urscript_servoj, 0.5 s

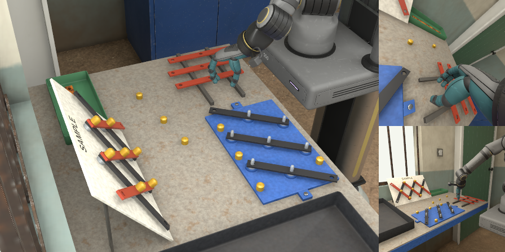R joints -62 8 -28 126 -43 52 114, 395 111 56, 0 1 -100, 64 -77 -1, 32, tips 12 17 105, 20 61 105, 5 61 105. Torso joints 477. Base. Camera 907 1035 830, -31 -68 -66, -92 40 2
servoj([-1.0740, 0.1376, -0.4833, 2.2014, -0.7516, 0.9001, 1.9835])
rq_move(154)
set_thumb([0.012, 0.017, 0.105])
set_index([0.020, 0.061, 0.105])
set_middle([0.005, 0.061, 0.105])
set_torso([0.477])
set_base([0.000, 0.000, 0.0000])

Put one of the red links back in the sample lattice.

servoj([-0.9854, 0.2288, -0.5454, 2.1079, -0.5899, 1.0575, 2.1271])
set_index([0.020, 0.062, 0.105])
